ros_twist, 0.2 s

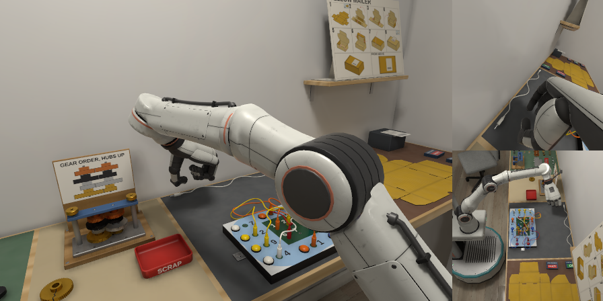R 814 54 69, 30 3 -95, 17 -99 2, 9, tips 25 45 155, 25 88 156, 9 62 105, -14 57 93, -30 55 84. Base. Camera 90 313 419, 84 -44 -31, -48 -88 -3

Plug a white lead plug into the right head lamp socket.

twist: {linear: {x: 0.123, y: 0.064, z: -0.099}, angular: {x: 0.13, y: -0.54, z: -0.32}}
gripper: {position: 0.009}
thumb: {thumb_x: 0.000, thumb_y: 0.000, thumb_z: 0.000}
index: {index_x: 0.000, index_y: 0.000, index_z: 0.000}
middle: {middle_x: 0.000, middle_y: 0.000, middle_z: 0.000}
ring: {ring_x: 0.000, ring_y: 0.000, ring_z: 0.000}
little: {little_x: 0.000, little_y: 0.000, little_z: 0.000}
cmd_vel: {linear: {x: 0.000, y: 0.000}, angular: {z: 0.00}}
